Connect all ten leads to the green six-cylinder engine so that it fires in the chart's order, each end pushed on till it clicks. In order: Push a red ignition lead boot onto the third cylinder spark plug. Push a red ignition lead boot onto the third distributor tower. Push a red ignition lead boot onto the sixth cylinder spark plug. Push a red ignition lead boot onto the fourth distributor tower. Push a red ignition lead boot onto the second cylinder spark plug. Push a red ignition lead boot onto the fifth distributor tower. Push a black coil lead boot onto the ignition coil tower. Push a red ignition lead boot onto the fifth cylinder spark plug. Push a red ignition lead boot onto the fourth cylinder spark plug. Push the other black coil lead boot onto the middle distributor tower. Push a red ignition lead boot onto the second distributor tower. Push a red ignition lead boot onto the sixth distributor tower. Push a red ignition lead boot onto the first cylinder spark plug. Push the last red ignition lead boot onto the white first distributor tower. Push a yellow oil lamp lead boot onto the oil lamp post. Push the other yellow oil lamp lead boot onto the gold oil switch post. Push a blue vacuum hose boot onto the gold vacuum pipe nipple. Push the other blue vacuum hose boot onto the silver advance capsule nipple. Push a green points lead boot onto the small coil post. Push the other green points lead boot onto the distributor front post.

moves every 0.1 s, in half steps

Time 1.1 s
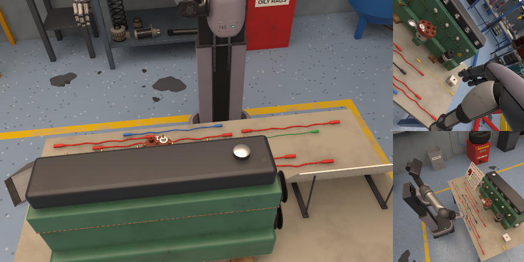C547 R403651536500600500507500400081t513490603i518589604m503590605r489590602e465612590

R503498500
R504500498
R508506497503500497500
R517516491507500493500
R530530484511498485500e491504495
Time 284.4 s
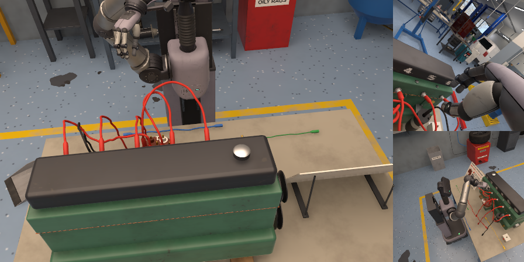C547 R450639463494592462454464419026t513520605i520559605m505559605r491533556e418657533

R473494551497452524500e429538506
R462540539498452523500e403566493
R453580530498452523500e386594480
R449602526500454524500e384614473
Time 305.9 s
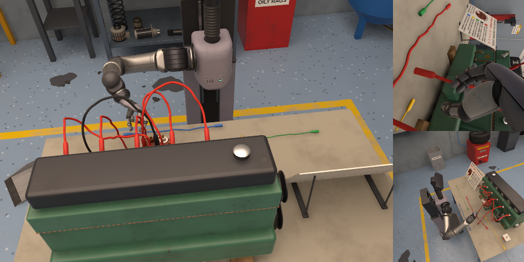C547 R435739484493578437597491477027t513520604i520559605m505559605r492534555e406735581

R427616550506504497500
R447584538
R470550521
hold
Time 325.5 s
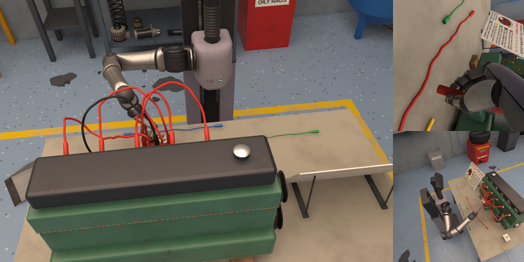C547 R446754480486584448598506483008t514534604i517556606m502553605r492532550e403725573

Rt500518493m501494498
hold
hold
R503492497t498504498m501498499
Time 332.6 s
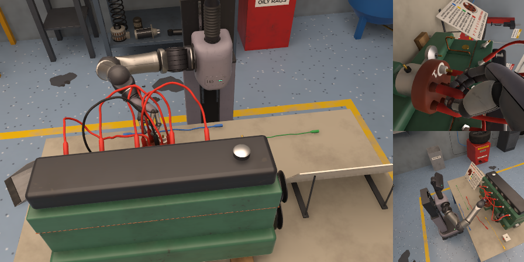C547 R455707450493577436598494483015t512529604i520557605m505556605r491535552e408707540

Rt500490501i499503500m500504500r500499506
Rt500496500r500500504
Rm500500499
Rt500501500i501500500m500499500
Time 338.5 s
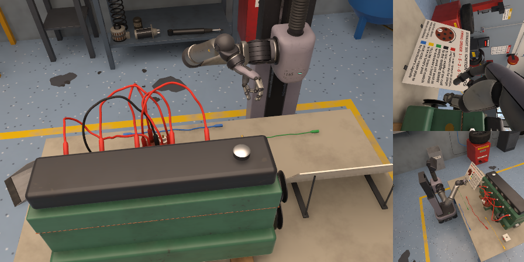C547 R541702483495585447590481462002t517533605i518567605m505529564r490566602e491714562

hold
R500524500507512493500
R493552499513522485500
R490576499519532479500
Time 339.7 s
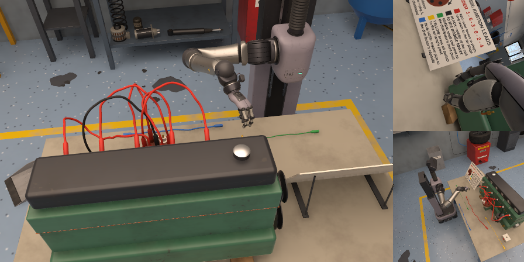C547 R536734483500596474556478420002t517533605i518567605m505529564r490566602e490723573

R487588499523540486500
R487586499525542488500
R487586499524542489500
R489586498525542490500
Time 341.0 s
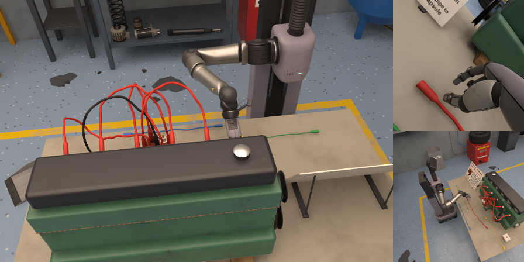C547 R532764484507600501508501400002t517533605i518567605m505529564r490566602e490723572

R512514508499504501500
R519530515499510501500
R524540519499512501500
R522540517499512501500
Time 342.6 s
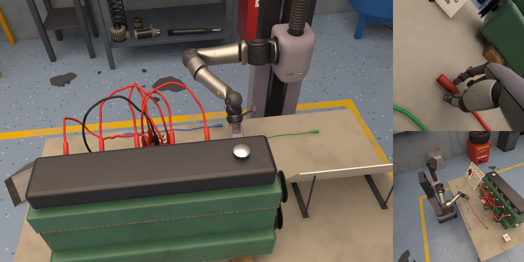C547 R535774487506600500501500400002t517533605i518567605m505529564r490566602e490723572

hold
R501498501t500499500
hold
Rt499498501
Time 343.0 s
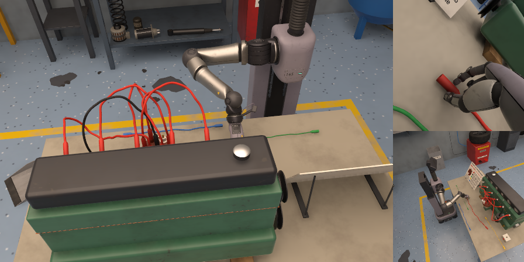C547 R535774487506600500501500400002t517534604i518567605m505529564r490566602e490723573

hold
hold
Ri500496501
Ri502496501
hold
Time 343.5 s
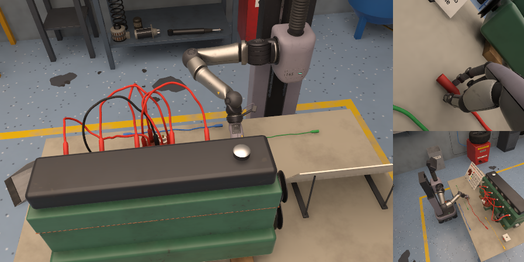C547 R535774487506600500501500400001t517532605i519564606m505529564r490566602e490723573

Ri501496500
Ri500495500
hold
Ri499495500
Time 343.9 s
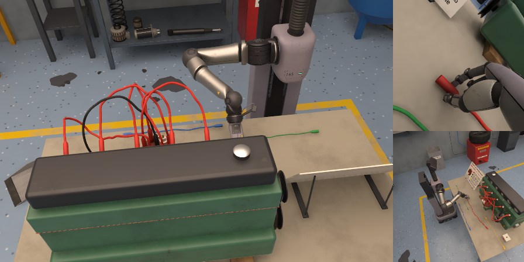C547 R535774487506600500501500400000t517532605i519559606m505529564r490566602e490723573

Ri499496500
Ri499496500
Ri500495500
Rt500501499
Rt500502499
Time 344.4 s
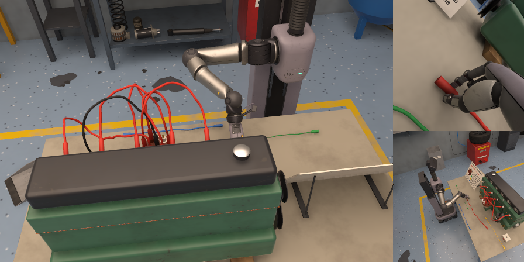C547 R535774487506600500501499400000t517531605i519556607m505529564r490566602e490723573

Rt500504498
Rt501506498
Rt502508498
Rt502509498
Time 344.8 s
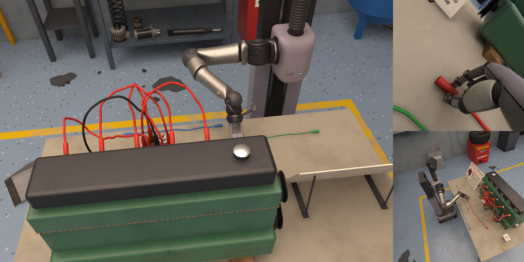C547 R535773487506600500501499400000t517532604i519556607m505529564r490566602e490723573

Rt501510498
R501498499t501509498
Rt501507498
Rt501505498
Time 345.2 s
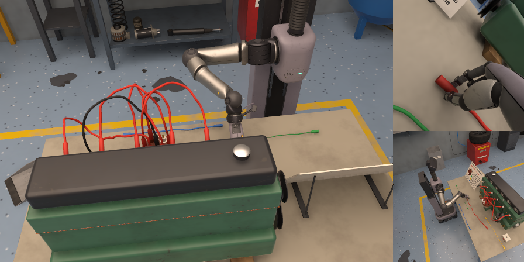C547 R535773487506600500501500400000t517535605i519558607m505529564r490566602e490723573

Rt501503498
hold
hold
Rt499498501
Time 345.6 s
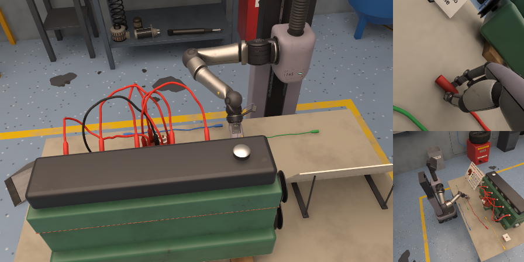C547 R535773487506600500501500400000t518534604i519558607m505529564r490566602e490723573

Rt501496501i499499499
Rt502495501i499493499
hold
Rt503501500
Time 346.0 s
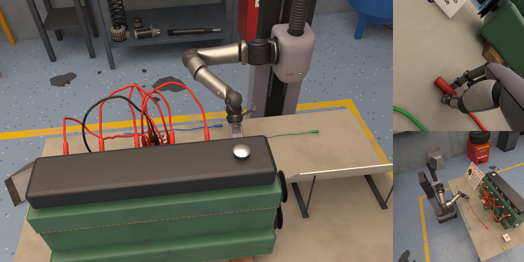C547 R535773487506600500501500400000t518529605i518554607m505529564r490566602e490723573

Rt502505499i499495499
Rt501510497
Rt500513496i499494498
Rt499514496
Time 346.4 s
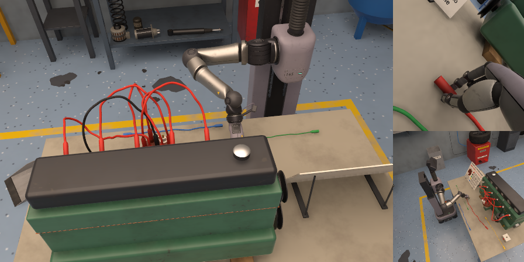C547 R535773487506600500501500400000t519530605i517553607m505529564r490566602e490723573

Rt498514495
Rt498514495
hold
hold
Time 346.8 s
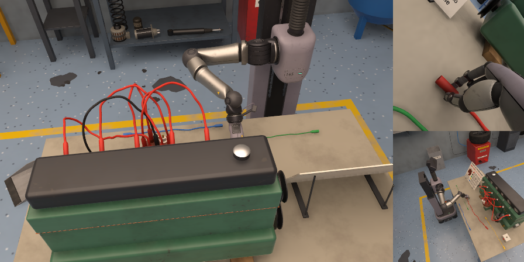C547 R535773487506600500501500400000t517534604i517556607m505529564r490566602e490723573

hold
hold
R501500501500500497500
R500496500501500484500
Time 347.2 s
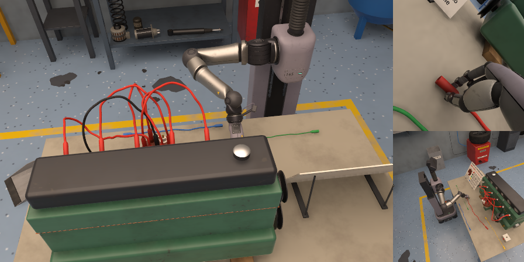C547 R536773487507600500501500400000t516534604i517557607m505529564r490566602e490723573

R497492500500500470500
R494488500501500457500
R493486499501500452500
R493486499499500448500
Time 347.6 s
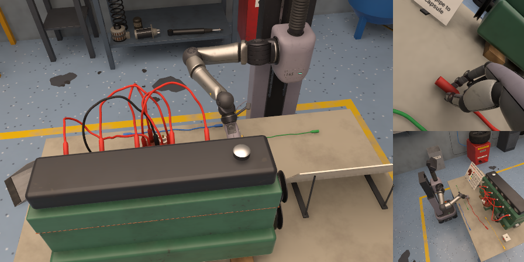C547 R535772487528596500501500400000t516534604i517557607m505529564r490566602e490725577

R494486497500502446500
R493488499500502446500
R493488499500502446500
R494488500499500448500
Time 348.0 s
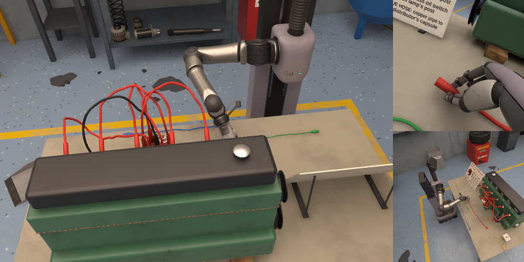C547 R535770487554584500501500400000t516534604i517557607m505529564r490566602e491727581

R496488499499500448500
R496488499500500446500
R499488499500500446500
R499490499500500446500
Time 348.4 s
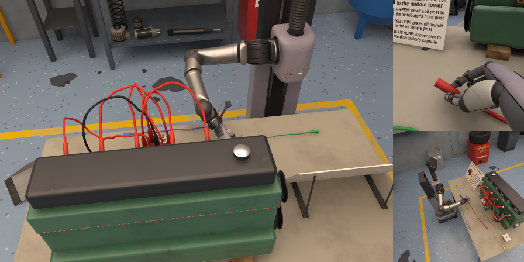C547 R535768487575566500501500400000t516534604i517557607m505529564r490566602e492730583

R499490499500500446500
R499490499500500446500
R500490500500500449500
R500492500501502463500
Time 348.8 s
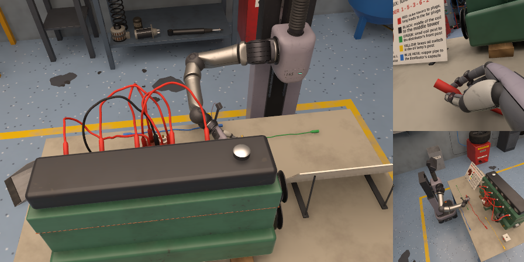C547 R535766487590543500501499400000t516535604i517557607m505529564r490566602e493736583

hold
R501498501501500490500
hold
hold
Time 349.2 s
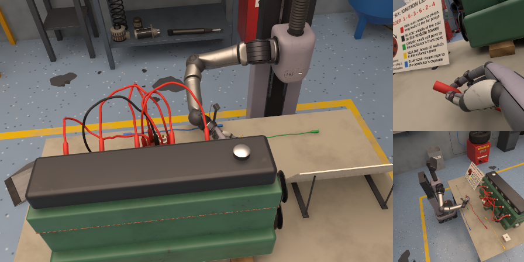C547 R535765487593537500500500400000t516537603i517556607m505529564r490566602e493738583

R501498499500500500500
R501498499
Rt503493502r500494500
Rt505488503r498496501
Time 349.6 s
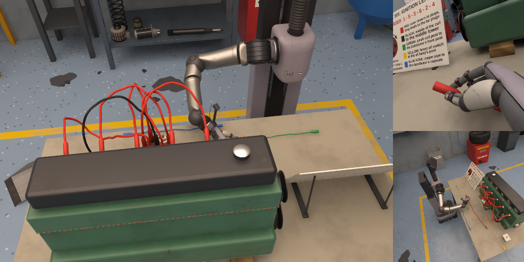C547 R535765487593537500500500400000t518533605i517553607m505529564r490563602e493738583

Rt506485503r498492498
Rt505490501r499492498
Rt502498500i500496499r500492498
Rt497507498r501492497
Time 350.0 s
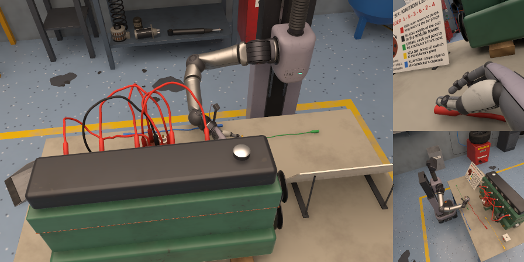C547 R535765487593537500500500400002t523522606i517546605m505529564r488554600e493737583

Rt495511498r501493497
Rr501493497
Rt497506499r501493497
Rr501493496
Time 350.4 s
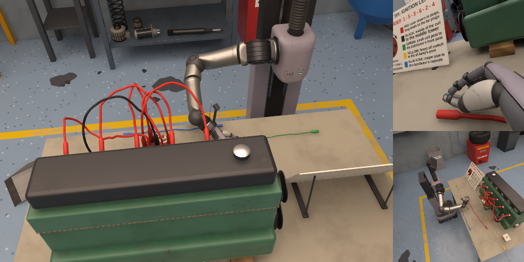C547 R535765487593537500500500400000t518533604i517545604m505529564r490545596e493737583

Rr501493496
Rr501494496
Rr501494496
Rr501494495
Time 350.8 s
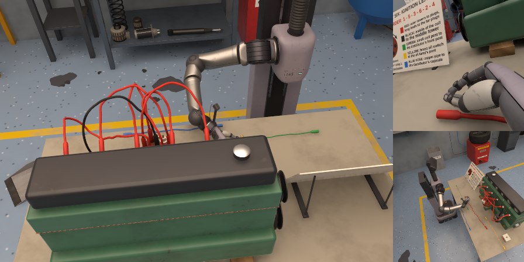C547 R535765487593537500500500400000t517533604i517545605m505529564r491537591e493737583

Rr501494495
Rr501494495
Rr501495495
Rr501495495
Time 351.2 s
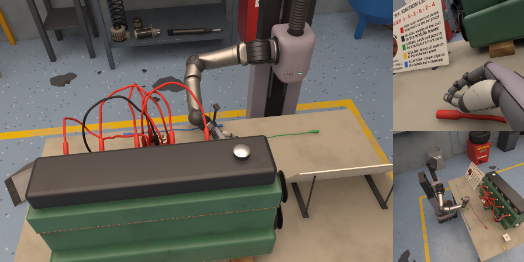C547 R535765487593537500500500400000t517533604i517545605m505529564r492530585e493737583

Rr500495494
Rr500496495
Rr500498496
Rr500499497
Rr500500497
hold
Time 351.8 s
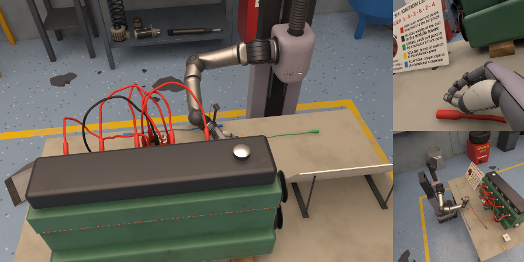C547 R535765487593537500500500400000t517533604i517545605m505529564r492526576e493737583

Rr500500497
Rr500500497
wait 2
Rt501491500i500504500r500504506
Rr499504506
Rt501490500i500504500r499504506
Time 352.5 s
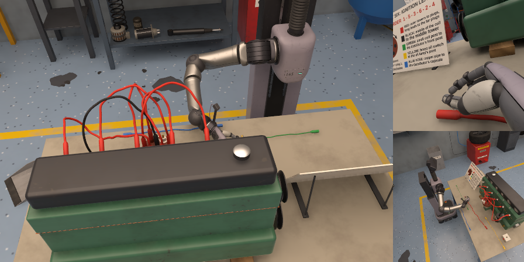C547 R535765487593537500500500400000t518528604i517547604m505529564r492529578e493737583

Rt499489500i500504500r499504505
Ri500504500r500505505
Ri500505500r500505505
Ri500505500r500505505
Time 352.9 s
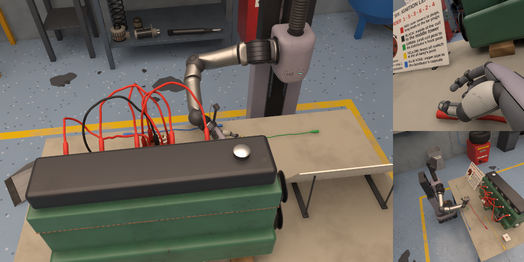C547 R535765487593537500500500400010t517518604i517552604m505529564r492534584e493737583

Ri500506501r499505505
Ri501507501r499506505
Rr500506504
Rr500506504
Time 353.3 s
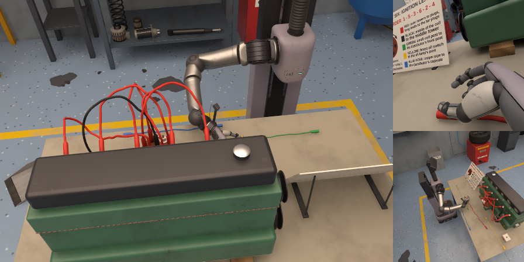C547 R535765487593537500500500400015t517517604i518560605m505529564r490541590e493737583

Rr500506504
Rr500507504
Rr499507503
Rr499507503
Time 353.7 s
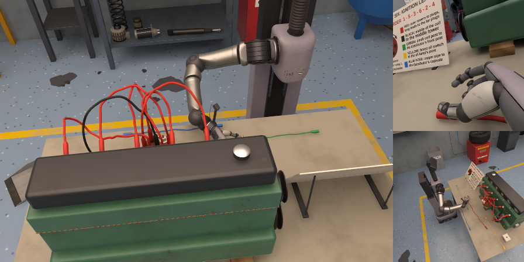C547 R535765487593537500500500400015t517517604i518561605m505529564r490549595e493737583

Rr499507503
hold
Rr500504502
Rr500503502
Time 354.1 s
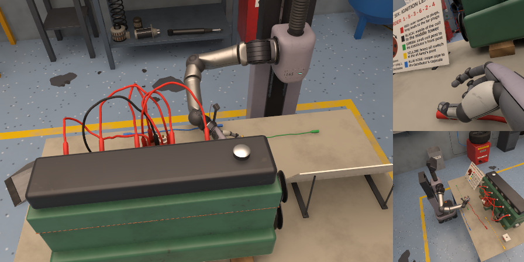C547 R535765487593537500500500400015t517517604i518561605m505529564r490556599e493737583

hold
Rr500502502
R501494501r500502502
R501488501r500503502
R501474501r500503501
R503464500r500502501
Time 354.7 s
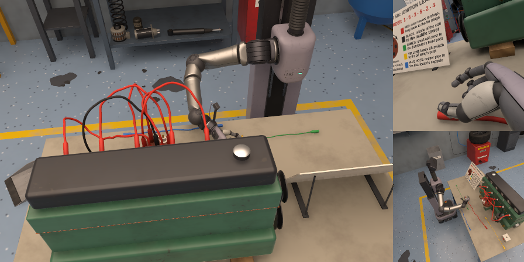C547 R535764487593537500500500400015t517517604i518561605m505529564r489560602e493737583

R503468500
R503478500
hold
hold
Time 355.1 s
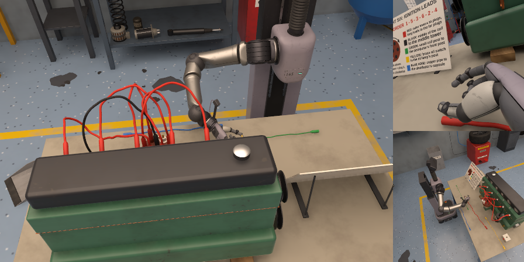C547 R535760487593537500500500400015t517517604i518561605m505529564r489561602e493736584

hold
hold
Rt499508501i500506500r500504500
Rt498506501
Rt499506501r500504500
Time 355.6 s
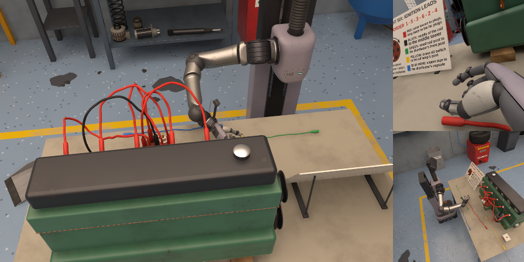C547 R535760487593537500500500400012t516522605i518566605m505529564r489565602e493736584

Rt500509500
Rt501510499
hold
hold
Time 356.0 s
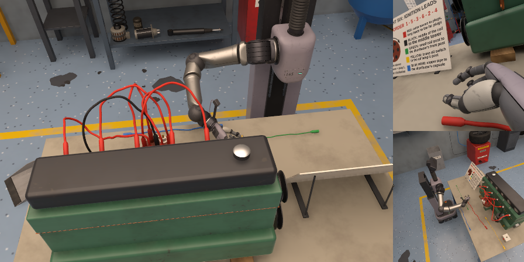C547 R535760487593537500500500400004t517531605i518567605m505529564r489566602e493736584

hold
hold
R501500499499500516500
R500500497500500533500
R500500497499500545500
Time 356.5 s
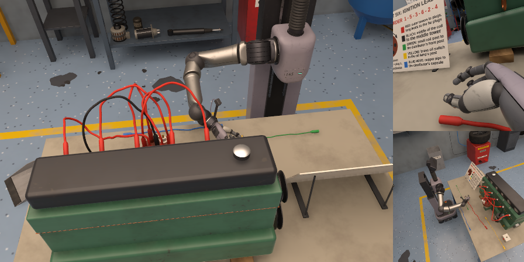C547 R535760487589545500500500400003t517532604i518567605m505529564r489566602e493735584

R500500497500500551500
R500500497498500552500
R498500496498500552500
R501502496500500554500
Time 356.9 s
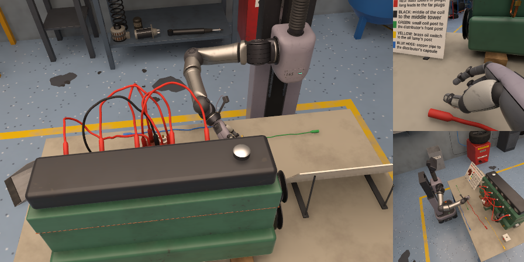C547 R534761486574568500501499400003t517532604i518567605m505529564r489566602e492730583

R501502496500500554500
R501502496500500554500
R501502496500500554500
R501502496500500554500
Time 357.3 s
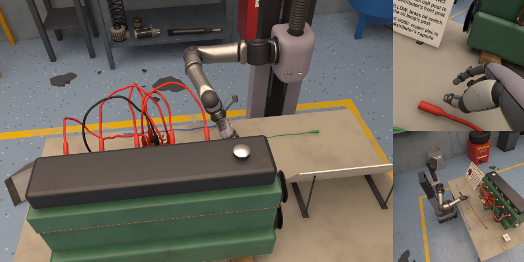C547 R533762486552586500501500400003t517532604i518567605m505529564r489566602e491726581

R501504496500500554500
R503504497498500552500
R503504497498500552500
R503504497498500552500
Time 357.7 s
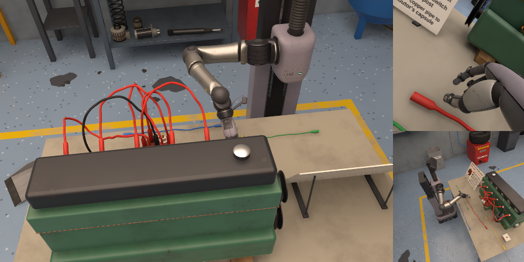C547 R532764485526597500501500400003t517532604i518567605m505529564r489566602e490723578

R501504496500500551500
R501502496500500538500
hold
hold
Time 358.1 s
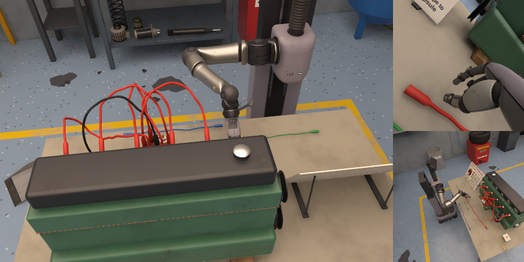C547 R532764485507600500501500400003t517532604i518567605m505529564r489566602e490722573

hold
hold
R503500500
R504502504500498500500
R513514515500492500500
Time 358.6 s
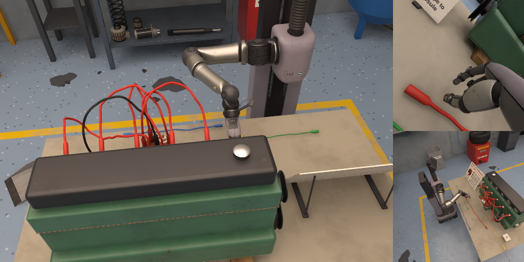C547 R532764485506600500501500400003t517532604i518567605m505529564r489566602e490722573

R524526527499484501500
R530536535499480501500
R530536535499480501500
R522534526500486500500
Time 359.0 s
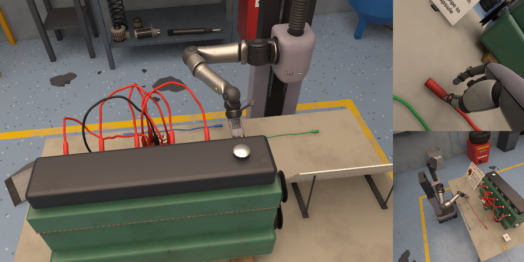C547 R536769490505600500511499401003t517532604i518567605m505529564r489566602e490722576

R515530516
R507526507
R503524503
hold
